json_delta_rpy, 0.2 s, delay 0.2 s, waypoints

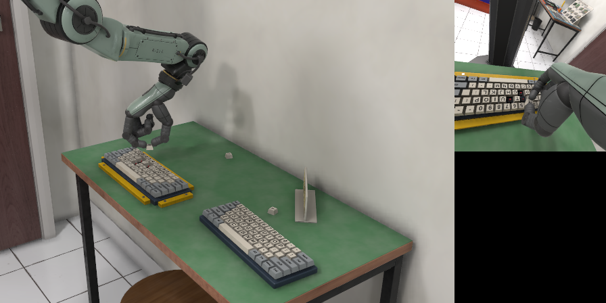R 406 331 54, 8 -16 -98, -100 -1 -8, 2, tips 22 40 128, 25 69 131, 8 53 79, -13 50 71. Base. Camera 506 -1043 650, 6 91 -41, 100 -7 1

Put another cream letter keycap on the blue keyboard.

{"arm": {"position": {"x": -16.0, "y": -8.4, "z": -8.1}, "rotation": {"roll": 0.2, "pitch": 0.0, "yaw": 17.6}, "grip": 0.00, "thumb": {"thumb_x": 0.2, "thumb_y": 3.1, "thumb_z": -1.1}, "index": {"index_x": 0.5, "index_y": -3.2, "index_z": -1.5}, "ring": {"ring_x": 0.0, "ring_y": 0.0, "ring_z": -0.1}}, "base": {"forward": 0.3, "left": 0.0, "turn_left": 0.0}}
